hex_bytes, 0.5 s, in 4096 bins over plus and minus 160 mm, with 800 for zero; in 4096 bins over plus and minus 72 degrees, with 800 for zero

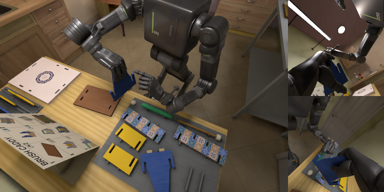R -113 443 421, 14 99 -9, 91 -16 -38, 2, tips 20 39 124, 22 59 126, 9 54 125, -13 48 121, -28 52 109. L -35 515 451, -88 17 44, 15 99 -8, 70, tips 15 11 123, 15 -105 124, 6 -44 74, -10 -40 66, -21 -39 59. Base. Camera 720, -1 82 57, 100 1 0

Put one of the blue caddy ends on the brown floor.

8007FC804800800800FFF7ED7FD80D8008008008008008008077E87F280080080069F7696A167A813770438800800800800800800800800800800800800800800800800800800
